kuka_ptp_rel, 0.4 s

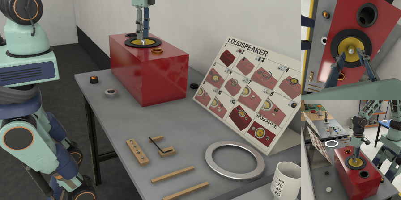R joints -15 29 1 99 -1 53 69, 510 136 243, -1 0 -100, 79 61 -1, 46. Torso joints 396. Base. Camera 16 -979 549, 38 80 -47, 90 -43 0

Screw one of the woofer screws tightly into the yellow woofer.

PTP_REL {A1 3.22, A2 -2.92, A3 0.69, A4 3.53, A5 -0.38, A6 -0.57, A7 -7.18}
GRIP(18.6)
